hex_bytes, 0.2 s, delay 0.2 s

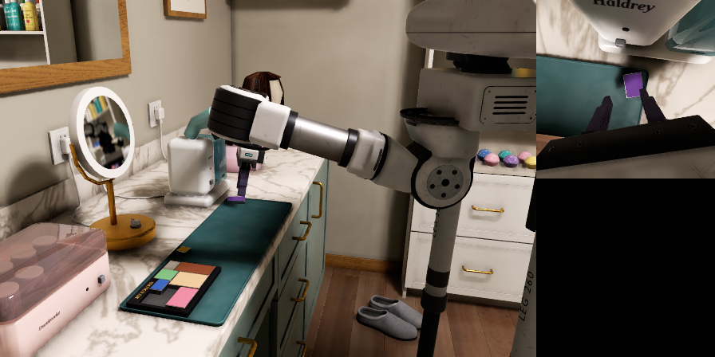R -69 394 1148, -16 99 -2, -10 0 100, 49. Camera 444, 0 30 95, 100 -1 0

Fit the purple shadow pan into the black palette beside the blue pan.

7F68078248008008008F1
